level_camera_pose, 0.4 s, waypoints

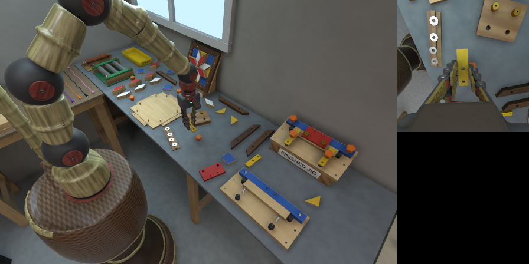R -48 703 754, 0 100 2, 85 -1 53, 23. Base. Camera 820, -1 71 70, 100 1 0
R488676438500600502585499553023 B500500500

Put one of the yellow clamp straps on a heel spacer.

R506676412501600500599499511013
